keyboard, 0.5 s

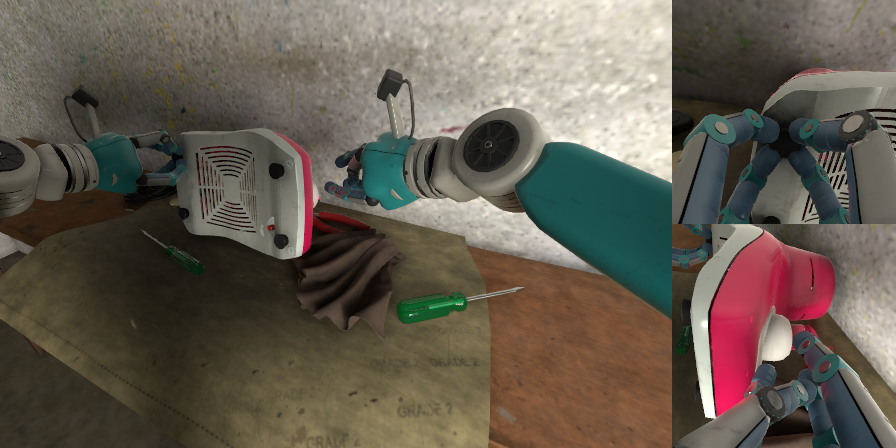R 7 171 404, -63 34 70, 69 66 30, 0, tips 0 20 112, 18 0 130, 0 25 131, -18 0 130. L -259 187 508, 51 21 84, 54 -83 -12, 14, tips 0 14 119, 14 0 120, 0 -13 119, -13 0 119. Head 26 31. Camera 327, 0 52 85, 100 0 0

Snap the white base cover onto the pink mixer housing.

L> d1 w3 x14 thumb 0 8 5 index 12 1 9 middle 0 -12 9 ring -11 1 9
